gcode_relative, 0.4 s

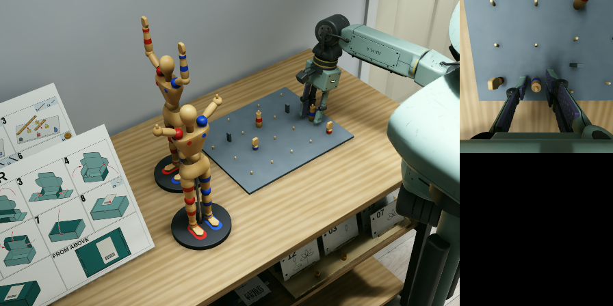R 767 -196 31, 0 21 -98, 100 0 0, 33. Base. Camera -206 700 1058, 63 -40 -66, -57 -82 -5

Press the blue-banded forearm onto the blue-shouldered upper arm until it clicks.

G91 G1 X-0.1 Y0.0 Z-0.4 A0.0 B0.0 C0.0 S0.5
